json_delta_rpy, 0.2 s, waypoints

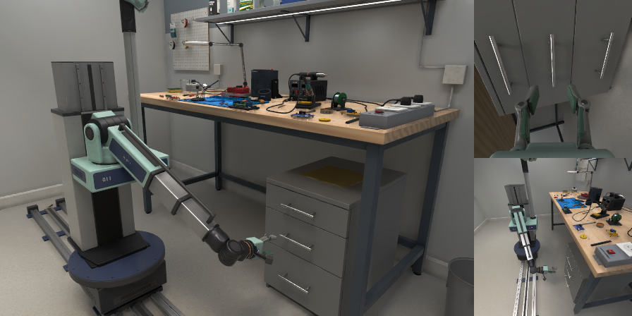R 635 378 93, -1 97 -25, 0 -25 -97, 51. Camera 1416 -524 796, -71 65 -27, 67 74 0

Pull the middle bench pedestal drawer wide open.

{"arm": {"position": {"x": -3.0, "y": 42.6, "z": -24.3}, "rotation": {"roll": 10.3, "pitch": -0.2, "yaw": 0.0}}}
